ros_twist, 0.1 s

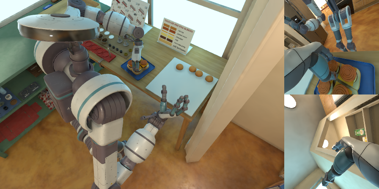R 326 -287 1249, 48 34 81, -7 -91 42, 119, tips 21 -14 152, 30 130 154, 6 130 154. L 480 225 909, -1 -1 -100, 68 73 -1, 46, tips 22 -24 153, 34 -90 155, 9 -90 154. Base. Camera -79 -601 1998, 32 45 -83, 77 -64 -5

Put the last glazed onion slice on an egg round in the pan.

right_twist: {linear: {x: 0.000, y: 0.000, z: 0.000}, angular: {x: 0.00, y: 0.00, z: 0.00}}
right_gripper: {position: 0.119}
right_thumb: {thumb_x: 0.000, thumb_y: 0.000, thumb_z: 0.000}
right_index: {index_x: 0.000, index_y: 0.000, index_z: 0.000}
right_middle: {middle_x: 0.000, middle_y: 0.000, middle_z: 0.000}
left_twist: {linear: {x: 0.000, y: 0.000, z: 0.000}, angular: {x: 0.00, y: 0.00, z: 0.00}}
left_gripper: {position: 0.032}
left_thumb: {thumb_x: 0.000, thumb_y: 0.000, thumb_z: 0.000}
left_index: {index_x: 0.000, index_y: 0.000, index_z: 0.000}
left_middle: {middle_x: 0.000, middle_y: 0.000, middle_z: 0.000}
cmd_vel: {linear: {x: 0.000, y: 0.000}, angular: {z: 0.00}}
